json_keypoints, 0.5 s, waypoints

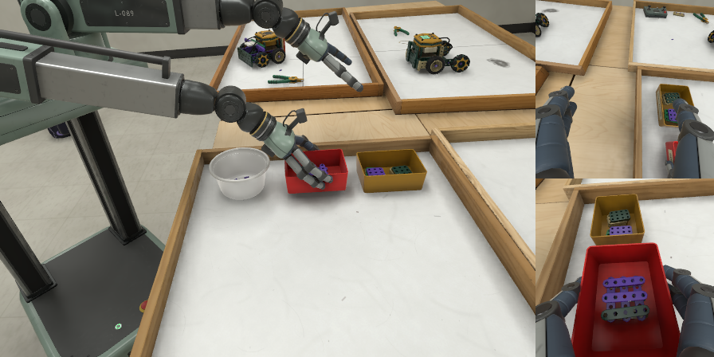R 610 419 54, 53 52 -67, 70 -72 0, 94, tips 0 -57 145, 12 54 147, -12 53 146. L 550 604 197, 51 56 -65, 74 -67 0, 126, tips 0 75 145, 12 -74 146, -12 -74 147. Camera 1048 -123 524, -61 53 -58, 70 71 -8
{"right": {"points": [545.9, 357.4, 133.7, 570.3, 460.3, 53.4, 649.7, 378.7, 53.6], "thumb": [0.0, -57.3, 145.2], "index": [11.5, 54.1, 146.7], "middle": [-11.5, 53.1, 146.4]}, "left": {"points": [488.1, 536.5, 275.6, 603.5, 554.3, 197.5, 495.6, 652.7, 197.0], "thumb": [0.0, 75.1, 145.4], "index": [11.5, -74.3, 146.5], "middle": [-11.5, -74.2, 146.6]}}

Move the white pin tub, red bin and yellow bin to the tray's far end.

{"right": {"points": [540.3, 363.5, 117.8, 569.8, 461.4, 37.4, 639.4, 389.3, 37.7], "thumb": [0.0, -56.9, 145.2], "index": [11.5, 53.7, 146.7], "middle": [-11.5, 52.7, 146.4]}, "left": {"points": [488.0, 536.2, 275.8, 603.5, 554.0, 197.7, 495.5, 652.5, 197.2], "thumb": [0.0, 75.0, 145.4], "index": [11.5, -74.2, 146.5], "middle": [-11.5, -74.1, 146.7]}}
